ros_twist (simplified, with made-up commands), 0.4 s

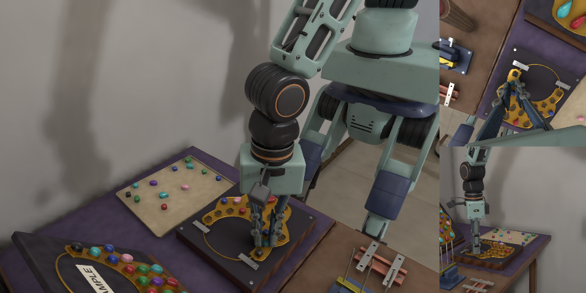R 515 32 52, 0 0 -100, 65 -76 0, 12. Base. Camera 843 246 494, -60 -59 -54, -69 72 -3

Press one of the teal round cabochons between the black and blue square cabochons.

twist: {linear: {x: 0.000, y: 0.000, z: 0.003}, angular: {x: 0.00, y: 0.00, z: -0.01}}
gripper: {position: 0.023}
cmd_vel: {linear: {x: 0.000, y: 0.000}, angular: {z: 0.000}}
